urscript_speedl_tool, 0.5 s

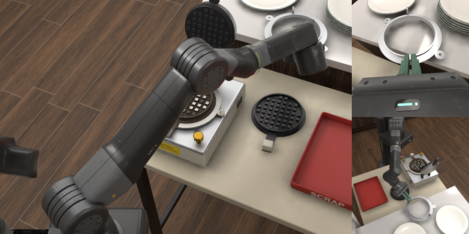R 269 1149 1149, 4 61 79, 100 0 -4, 5. Base. Camera 2047, -7 78 62, 100 9 0

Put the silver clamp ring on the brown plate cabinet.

speedl(in_tool([-0.024, -0.001, 0.019, 0.00, 0.01, 0.00]), a=5)
rq_move(255)
set_base([0.000, 0.000, 0.000])
